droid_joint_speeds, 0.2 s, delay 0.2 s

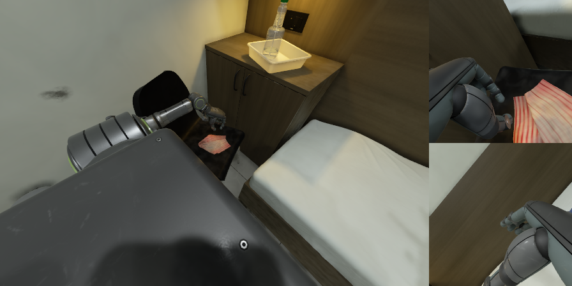R joints 2 51 93 146 -10 -10, 669 -518 761, 65 76 -1, 75 -65 13, 114, tips 18 -13 147, 25 124 148, 5 125 149, -15 125 145, -33 123 122. L joints 1 52 99 63 -61 -18, 535 523 534, 0 0 -100, -92 39 0, 13, tips 18 -34 148, 18 -77 149, 7 -52 88, -12 -48 78, -25 -47 71. Torso joints 481. Camera 102 57 1202, 40 46 -79, 76 -66 0

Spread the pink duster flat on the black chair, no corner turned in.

[0.00, 0.00, 0.00, 0.01, 0.00, -0.01, 0.00, 0.000, 0.000, 0.000, 0.000, 0.000, 0.000, 0.000, 0.000, 0.000, 0.000, 0.000, 0.000, 0.000, 0.000, 0.000, 0.13, -0.25, -0.06, 0.10, -0.31, -0.63, 0.88, 0.000, 0.000, 0.000, -0.005, 0.001, 0.000, 0.000, 0.000, 0.000, 0.000, 0.000, 0.000, 0.000, 0.000, 0.000, 0.000]
